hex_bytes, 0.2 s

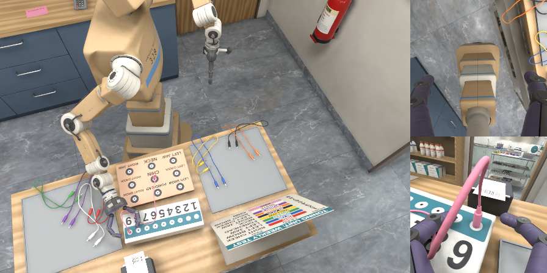R -267 1221 222, 53 20 -83, -83 -9 -55, 59, tips 0 -38 138, 0 37 138. L 61 1044 932, 0 100 0, -1 0 -100, 126, tips 0 75 146, 0 -74 147. Base. Camera 1310, 3 88 48, 100 -3 0

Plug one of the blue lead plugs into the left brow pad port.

8328067708008008008788008008008008008007FF7FC7FF800800800000800800800800800800800800800
